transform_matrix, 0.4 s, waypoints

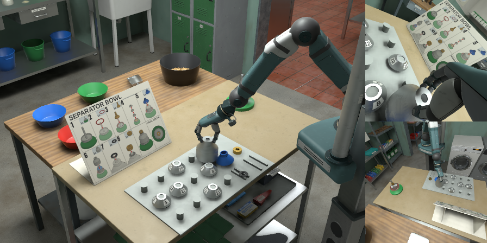R 387 441 113, 0 0 -100, 62 79 0, 35, tips 15 21 124, 24 70 125, 6 72 125. Base. Camera -883 1121 1158, 76 -34 -55, -41 -91 0
matrix: -0.786 0.618 0.000 0.387 0.618 0.786 0.000 0.441 -0.001 0.000 -1.000 0.113; gripper: 0.035; thumb: 0.015 0.021 0.124; index: 0.024 0.070 0.125; middle: 0.006 0.072 0.125
base: 0.000 0.000 0.000

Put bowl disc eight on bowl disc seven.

matrix: -0.694 0.720 -0.002 0.442 0.720 0.694 -0.001 0.389 0.001 -0.002 -1.000 0.119; gripper: 0.021; thumb: 0.019 0.057 0.111; index: 0.022 0.053 0.120; middle: 0.005 0.054 0.119
